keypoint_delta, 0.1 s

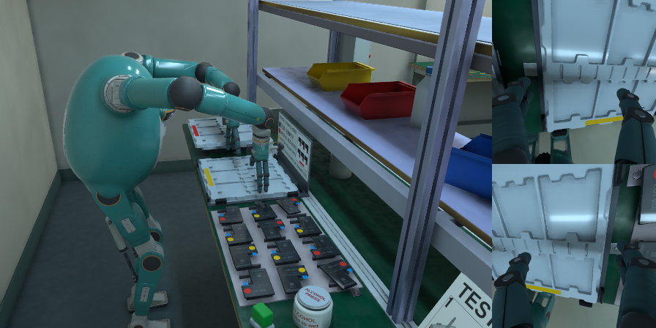R 49 639 1346, -5 97 22, 25 22 -94, 126, tips 0 -75 145, 12 72 147, -12 73 147. L -39 640 1596, 7 98 -21, 24 -22 -94, 126, tips 0 75 145, 12 -73 147, -12 -72 147. Base. Camera 709, 1 40 91, 100 -1 0

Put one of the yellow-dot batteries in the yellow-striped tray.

R500493500500499500500499500t500500500i500501499m500500500 L500493500499500500499500500t500500500i500499500m500499499 B500500500
